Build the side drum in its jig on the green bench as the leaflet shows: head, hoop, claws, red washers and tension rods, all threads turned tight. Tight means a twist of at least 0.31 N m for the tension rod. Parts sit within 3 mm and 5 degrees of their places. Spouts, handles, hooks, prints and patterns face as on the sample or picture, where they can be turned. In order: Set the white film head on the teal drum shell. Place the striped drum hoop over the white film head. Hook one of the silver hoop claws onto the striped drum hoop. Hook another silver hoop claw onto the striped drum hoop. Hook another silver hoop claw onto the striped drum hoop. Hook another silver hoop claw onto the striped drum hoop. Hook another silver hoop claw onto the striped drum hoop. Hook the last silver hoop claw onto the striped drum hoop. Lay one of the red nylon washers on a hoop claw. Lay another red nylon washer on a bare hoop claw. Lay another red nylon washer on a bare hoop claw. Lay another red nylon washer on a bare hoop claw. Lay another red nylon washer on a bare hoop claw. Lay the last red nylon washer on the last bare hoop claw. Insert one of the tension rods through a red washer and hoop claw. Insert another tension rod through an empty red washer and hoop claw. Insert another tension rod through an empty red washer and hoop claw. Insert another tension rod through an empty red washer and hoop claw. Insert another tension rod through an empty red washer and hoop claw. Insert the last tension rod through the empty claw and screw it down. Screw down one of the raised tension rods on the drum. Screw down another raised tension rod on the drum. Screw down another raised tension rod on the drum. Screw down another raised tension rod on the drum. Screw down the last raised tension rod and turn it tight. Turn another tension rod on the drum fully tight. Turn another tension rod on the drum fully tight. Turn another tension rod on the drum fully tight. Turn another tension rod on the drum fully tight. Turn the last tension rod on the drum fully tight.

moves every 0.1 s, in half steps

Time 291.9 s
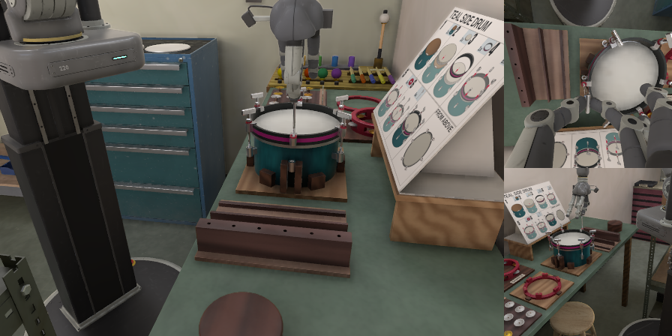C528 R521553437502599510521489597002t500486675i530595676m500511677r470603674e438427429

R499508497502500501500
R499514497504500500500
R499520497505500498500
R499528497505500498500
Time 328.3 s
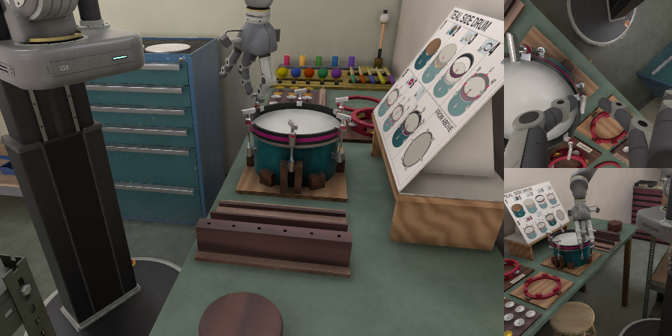C528 R500569492494599509448489585035t500470676i530623659m500528678r470624658e449429446

R500500500
hold
R498500499
R488500497
R477500497
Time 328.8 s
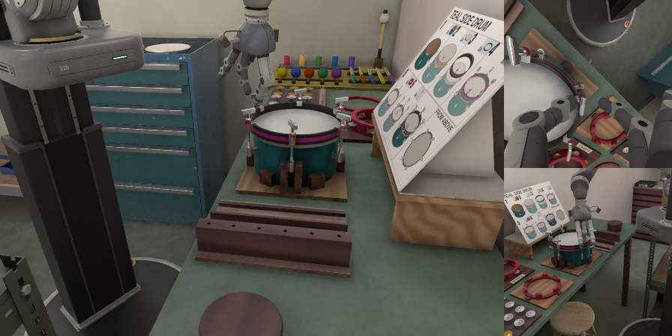C528 R499569491494599509448489585035t500470676i530623659m500528678r470624658e448428446

R462500508
R456500525
R469500549
R493500564
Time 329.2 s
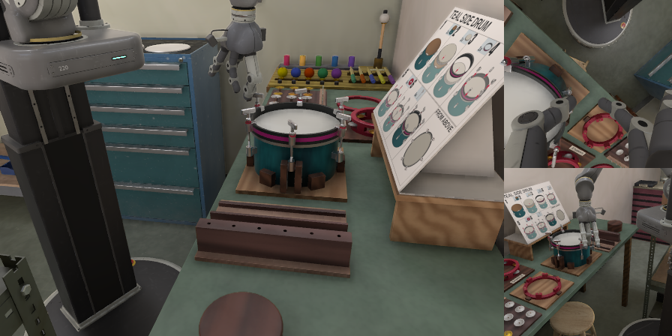C528 R492569497495599509449489585036t500468676i530623659m500528678r470624658e446426449

R527500553t500502499
R555500529t500503499
R562500492
R554502458
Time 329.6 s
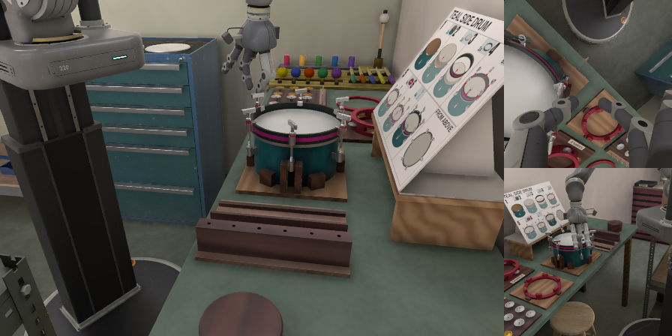C528 R502569502494599509448489585032t500473675i530623659m500528678r470624658e452430452

R525502436
R492502434t500497501
R460500454
R440500482t500496501
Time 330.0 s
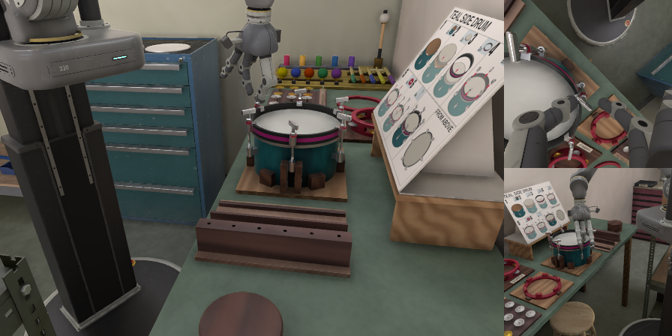C528 R499569491495599510448489585034t500470676i530623659m500528678r470624658e449429445

R439500519
R455500551
R488500565
R518500562t500503500
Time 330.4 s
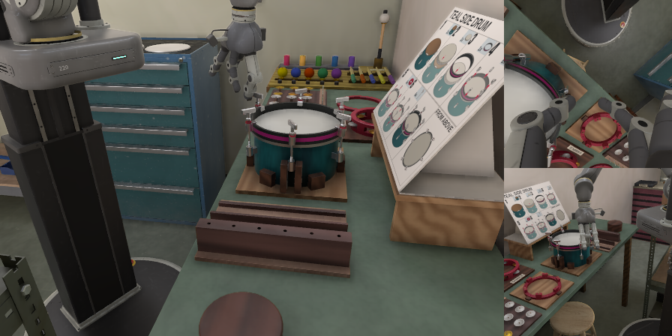C528 R493569501495599509449490585038t500467676i530623659m500528678r470624658e447426450

R548500535500500500500
R564500502t500503500
R555500465
R534502439
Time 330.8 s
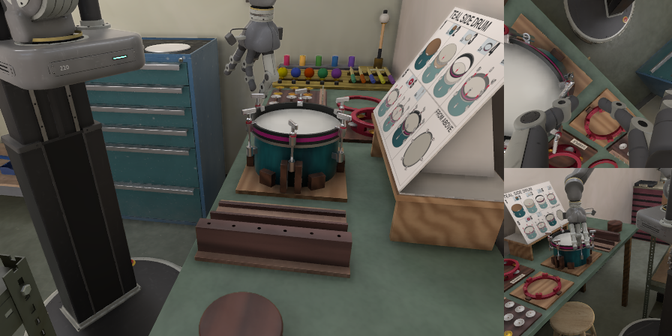C528 R503569502494599509448490585032t500472676i530623659m500528678r470624658e452431450

R501502434t500498500
R469500445
R444500477t500497500
R437500511
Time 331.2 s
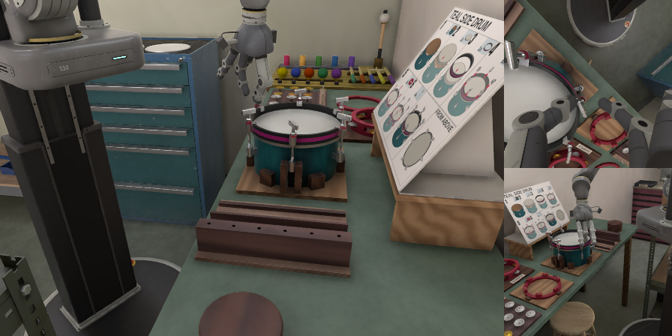C528 R498569491495599509448489585035t500469676i530623659m500528678r470624658e448428445

R451500545
R475500564
R512500562
R542500545t500503499
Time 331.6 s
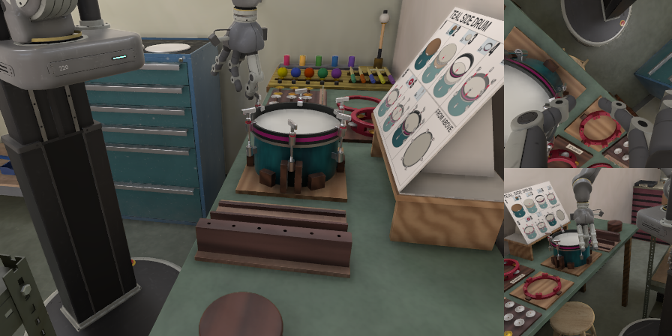C528 R494569503495599509449490585036t500468676i530623659m500528678r470624658e448427451

R557500510
R562500474t500502500
R541502444
R512502430t500498501
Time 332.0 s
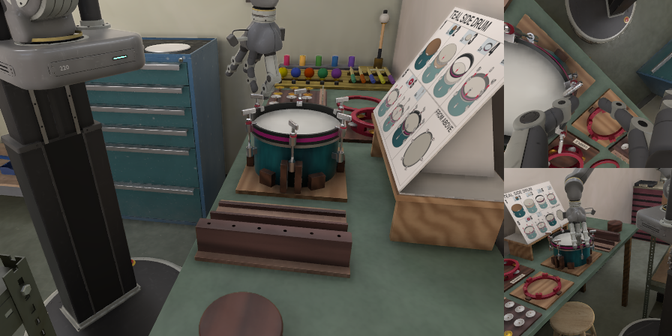C528 R504570497495599509448490585032t500473675i530623659m500528678r470624658e453431449

R475500441
R450500466t500497501
R438500503t500497501
R444500537
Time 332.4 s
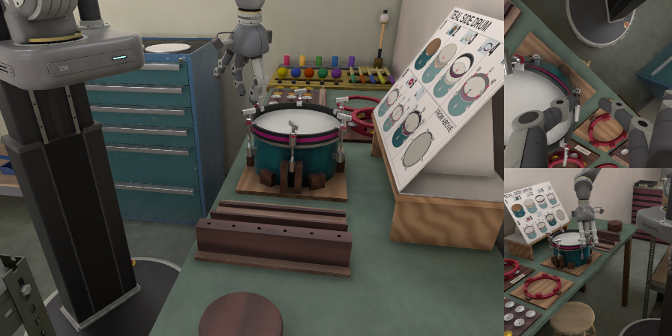C528 R494570493495599509449489585037t500468677i530623659m500528678r470624658e447427445

R471500559
R501500565
R534500548t500502499
R557500521t500503499
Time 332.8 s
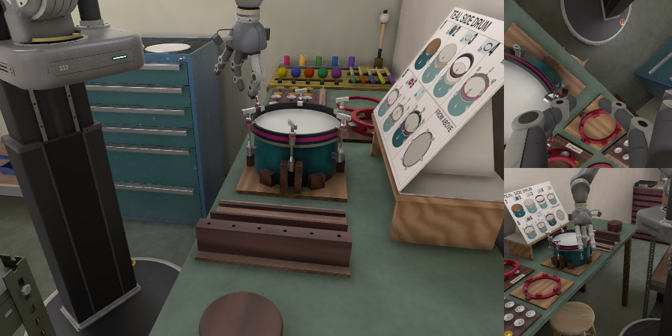C528 R496570504495599509449490585035t500469676i530623659m500528678r470624658e449428452

R560500483
R549502450
R518502435
R486502437
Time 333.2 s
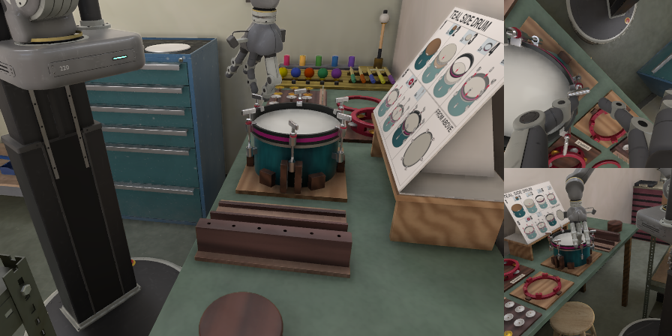C528 R504570496494599509448489585032t500472675i530623659m500528678r470624658e452431447

R463500462t500497500
R452500488
R460500505t500498500
R479500512
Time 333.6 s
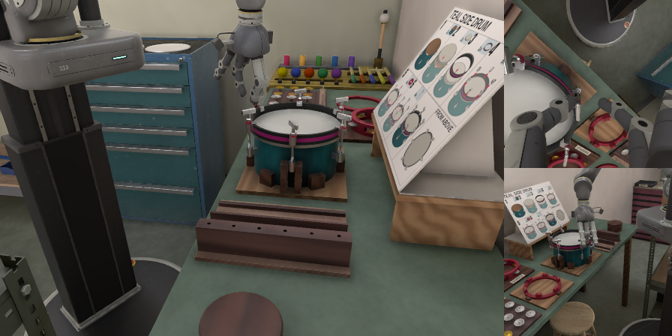C528 R496570492495599509448490585037t500467676i530623659m500528678r470624658e447428445

R517502502505500504500t500502500
R548504488508500506500
R540504486507500504500
R514502494504500502500
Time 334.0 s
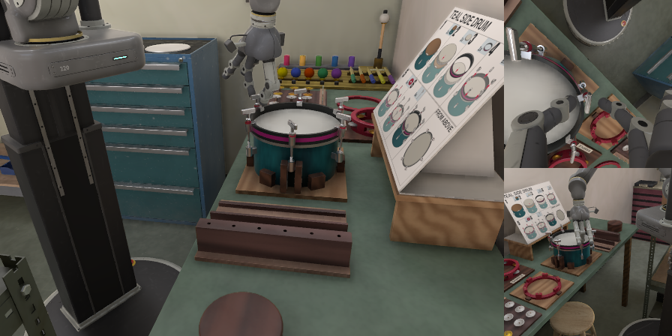C528 R502571490492599514449484584035t500469676i530623659m500528678r470624658e451432441

hold
Rt500504500i500502498m500497500
Ri500501499m500495499r500500499
R500500500t500503500i500502498m500498500
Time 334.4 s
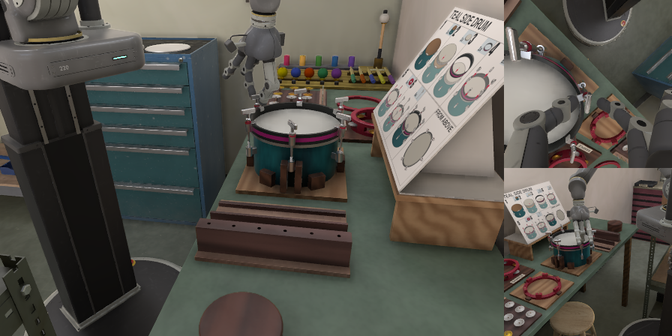C528 R502571491492599514449484584029t500472676i530622659m500525678r470622659e451432441

Rt500504499i500502498m500494498r500500499
Rt500501500i500504497m500501500
Rr500503497
Ri500502498r500506495
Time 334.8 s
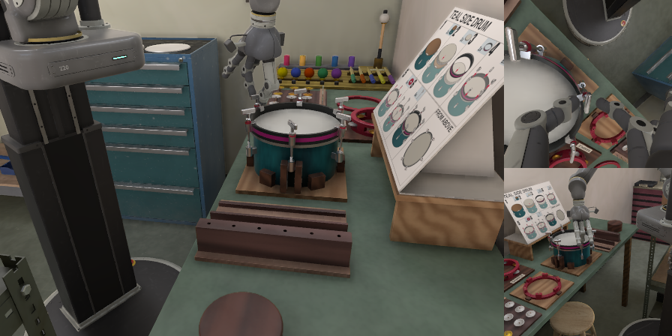C528 R502571491492599514449484584028t500473676i530624657m500524677r470618663e451432441

Rt500499500i500501499m500501501
Rr500505496
Rr500503497
hold
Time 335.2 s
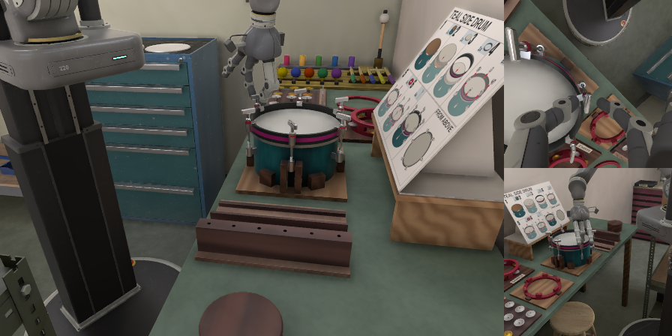C528 R502571491492599514449484584029t500473676i530625657m500525678r470624658e451432441

hold
hold
R500492500t500497500m500503500
R499482497
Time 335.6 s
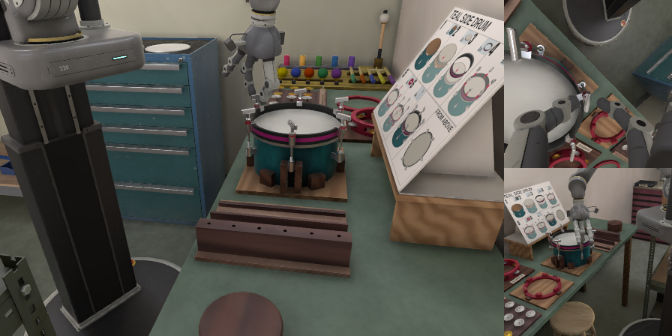C528 R502569491492599514449484584031t500472676i530625657m500526678r470625657e451432441

R495474484
R491468469498498499500
R487468445496494498500
R481474426496492498500e452472483
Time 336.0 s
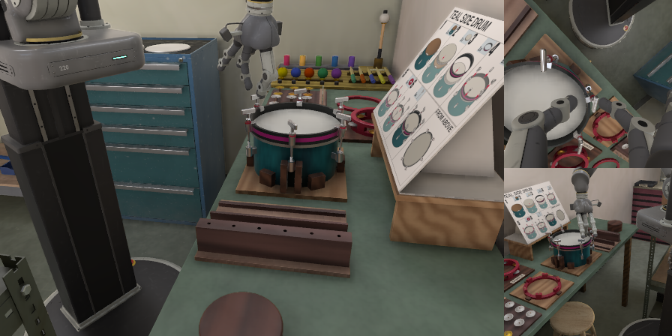C528 R500563481493599512446486583035t500470676i530625657m500528678r470625657e444427438

R479482416496494498500
R477492415496494498500
R481508426498494499500
R484522441497494501500
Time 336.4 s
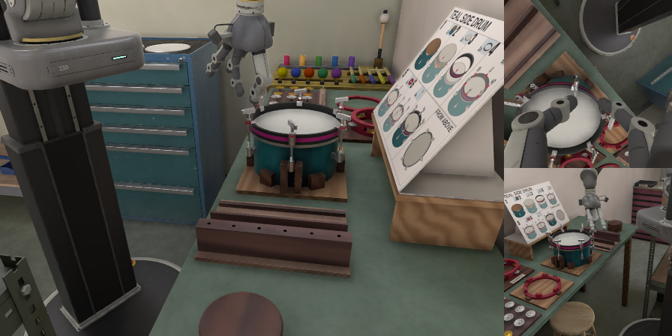C528 R496562466494599510442488581035t500470676i530625657m500528678r470625657e435423433

R492530462
R497532483
R498524495498500499500
R498514499
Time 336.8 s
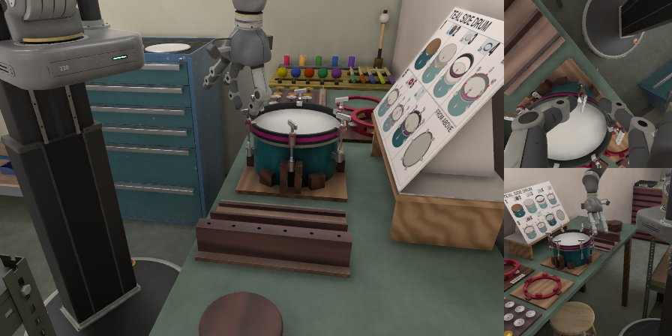C528 R495568460494599509441489580035t500470676i530625657m500528678r470625657e437426431

hold
hold
hold
R488500497
R476500495
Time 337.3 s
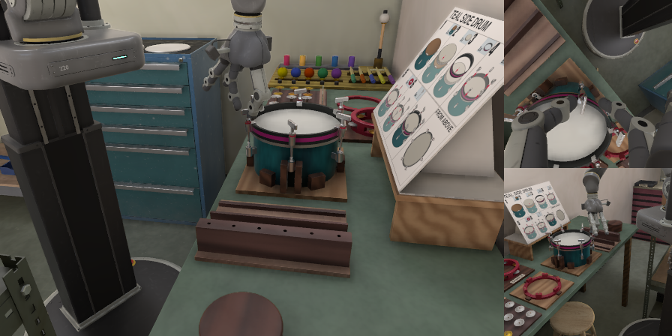C528 R494569460494599508441490580035t500470676i530625657m500528678r470625657e437426431

R462500506
R453500524
R465500548
R489500564
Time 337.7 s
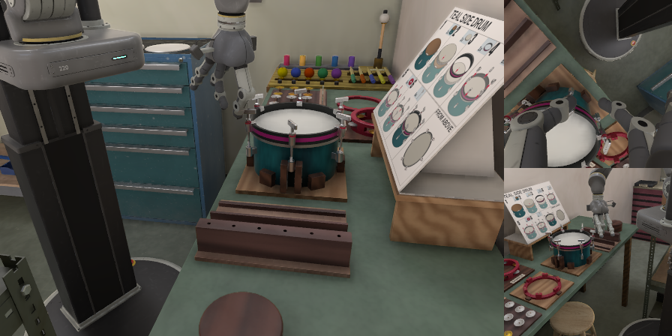C528 R485569465494599508441490580036t500468676i530625657m500528678r470625657e434422434

R525500554t500502500
R550500534
R560502496t500502500
R556502463
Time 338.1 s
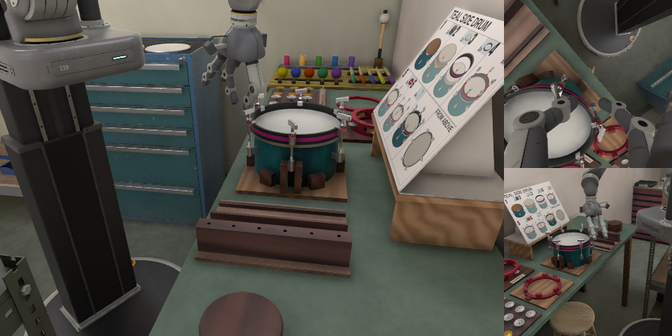C528 R494569472494599508441490580033t500472675i530625657m500528678r470625657e440426436

R531500442
R499500433t500497501
R467502450
R442500478t500496501
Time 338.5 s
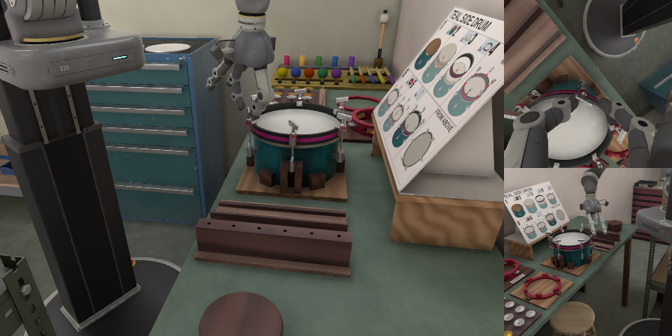C528 R495569460494599509441489580034t500471676i530625657m500528678r470625657e438426430

R437500516
R448500546
R480500564
R514500563t500502499
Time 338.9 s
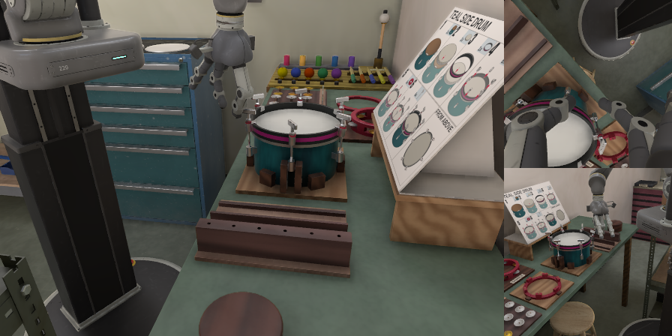C528 R485569467494599508441490580038t500467677i530625657m500528678r470625657e435423435

R544500537t500503499
R561502508t500503499
R556502472
R541502444
